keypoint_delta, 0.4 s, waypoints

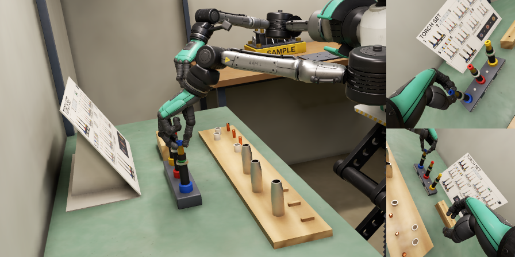R -39 337 1415, 0 100 0, -73 0 -68, 29, tips 15 25 124, 23 69 126, 6 69 125, -10 40 66, -21 39 59. L -77 378 1020, 1 100 -2, 98 -1 -18, 6, tips 15 -36 124, 24 -56 126, 6 -58 126, -10 -41 57, -21 -41 52. Base. Camera 519, -4 32 95, 99 12 0

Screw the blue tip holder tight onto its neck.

R500500500504500504497500498t500500500i500500500m500500500r500500500l500500500 L500501499485501490513501513t500488496i498509497m500509496r500499499l500499499 B500500500
